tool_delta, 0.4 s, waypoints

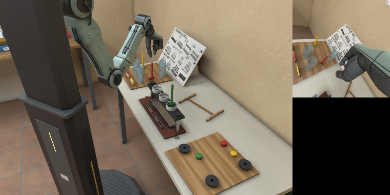R 29 633 1366, 0 100 -1, 57 1 82, 11, tips 19 35 149, 20 77 150, 8 52 89, -13 48 79. Base. Camera 898, -1 58 82, 100 2 0

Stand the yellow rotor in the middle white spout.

R610597513499500480500t500500500i500499500m500500500r500500500 B500500500
